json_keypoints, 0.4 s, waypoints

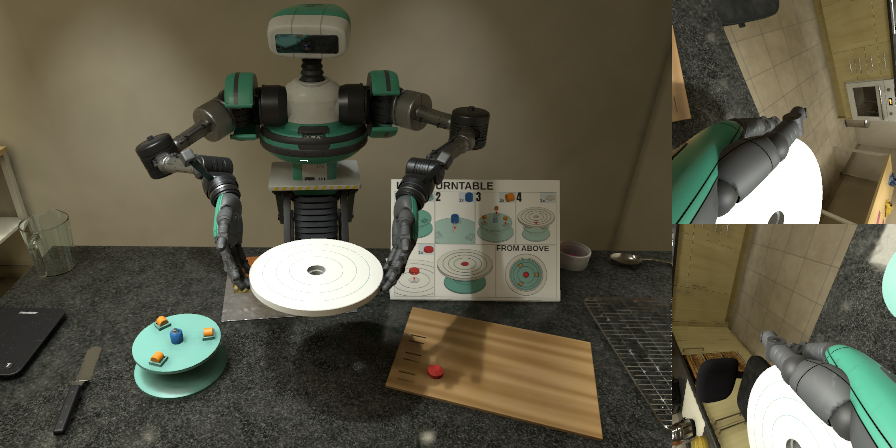R 698 -102 313, 59 81 -4, 56 -44 -71, 26, tips 69 87 87, 31 123 116, 5 134 119, -21 127 113, -45 106 98. L 707 94 310, 47 -88 -3, -62 -35 70, 27, tips 68 -87 86, 31 -125 114, 6 -134 119, -21 -127 113, -44 -106 98. Base. Camera 1512 -1 787, -88 4 -48, 5 100 0
{"right": {"points": [627.6, -199.3, 317.8, 685.3, -92.2, 329.3, 710.8, -112.3, 297.0], "thumb": [68.5, 87.4, 86.8], "index": [30.9, 122.5, 115.8], "middle": [5.4, 133.7, 118.7], "ring": [-20.8, 126.9, 112.9], "little": [-45.5, 106.4, 97.9]}, "left": {"points": [650.6, 200.0, 313.1, 692.1, 85.7, 326.5, 721.5, 102.3, 293.1], "thumb": [68.1, -87.4, 86.2], "index": [31.2, -125.3, 113.9], "middle": [5.7, -134.4, 119.0], "ring": [-20.5, -126.8, 113.5], "little": [-44.5, -106.4, 98.1]}, "base": [0.0, 0.0, 0.000]}

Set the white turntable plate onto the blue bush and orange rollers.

{"right": {"points": [627.1, -198.4, 318.6, 684.7, -91.3, 330.4, 710.4, -111.5, 297.8], "thumb": [68.4, 87.4, 86.8], "index": [31.8, 126.6, 112.7], "middle": [5.4, 133.9, 118.6], "ring": [-20.7, 125.9, 113.3], "little": [-43.5, 104.4, 99.9]}, "left": {"points": [650.0, 200.2, 313.7, 691.4, 85.8, 327.3, 720.9, 102.4, 294.0], "thumb": [68.3, -87.3, 86.1], "index": [31.7, -128.2, 110.5], "middle": [5.6, -134.6, 119.0], "ring": [-19.3, -123.4, 115.3], "little": [-44.4, -105.4, 99.0]}, "base": [-0.3, -8.6, 0.000]}
